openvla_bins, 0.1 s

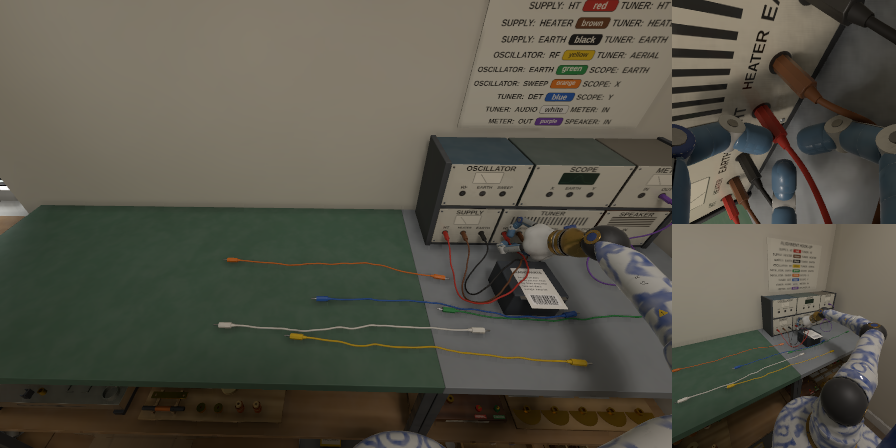R 481 49 849, -22 4 97, -15 99 -7, 20, tips 0 -18 133, 16 9 132, -15 9 132. Base. Head 1 39. Camera 620, 0 -78 -63

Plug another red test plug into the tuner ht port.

128 124 119 128 128 128 44 128 126 128 130 129 128 127 128 128 128 128 128 128 128
